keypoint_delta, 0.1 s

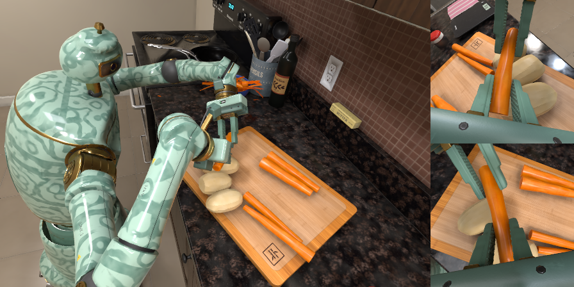R 56 455 466, 45 73 52, 88 -28 -37, 22. L 77 453 533, 9 57 -82, -83 50 26, 25. Camera 594, 6 66 75, 100 -9 0

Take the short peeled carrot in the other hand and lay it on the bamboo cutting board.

R500500500519493493481505508 L499499499509496498492506504
